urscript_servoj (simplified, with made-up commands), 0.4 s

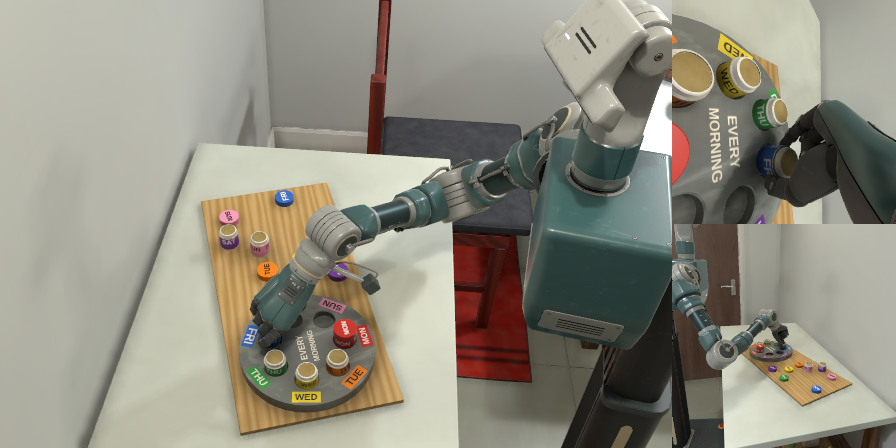R joints 31 26 -50 110 -144 65 152, 502 38 56, 40 -8 -91, 22 98 1, 22, tips 15 20 124, 15 70 125, 6 45 63, -11 43 56, -22 42 51. Torso joints 715. Base. Camera 185 805 1110, 18 -70 -69, -96 -27 1
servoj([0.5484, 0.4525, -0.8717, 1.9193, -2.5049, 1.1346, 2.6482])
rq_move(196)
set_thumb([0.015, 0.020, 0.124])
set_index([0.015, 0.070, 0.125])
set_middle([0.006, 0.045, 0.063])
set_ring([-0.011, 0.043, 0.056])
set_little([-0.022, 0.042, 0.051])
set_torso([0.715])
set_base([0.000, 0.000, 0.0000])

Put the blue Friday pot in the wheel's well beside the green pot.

servoj([0.5466, 0.4521, -0.8726, 1.9159, -2.5061, 1.1300, 2.6457])
rq_move(183)
set_thumb([0.015, 0.016, 0.125])
set_index([0.015, 0.076, 0.125])
set_little([-0.021, 0.041, 0.052])
set_base([0.000, 0.000, 0.0003])
